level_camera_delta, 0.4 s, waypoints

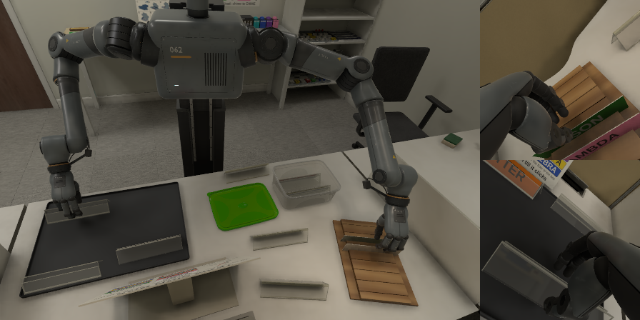R -519 776 554, 2 100 -1, 29 -1 -96, 42, tips 17 18 123, 26 76 125, 6 76 124, -13 40 66. L 504 726 434, 1 100 0, 6 0 100, 15, tips 17 -31 124, 25 -63 124, 6 -63 125, -14 -63 121. Base. Camera 814, 5 68 73, 100 -7 0

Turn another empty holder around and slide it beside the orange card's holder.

R500500500500500500485t500508500i500492500m500491500r500500500 L500500500500500500501t500500500i500500500m500500500r500500500 B500500500
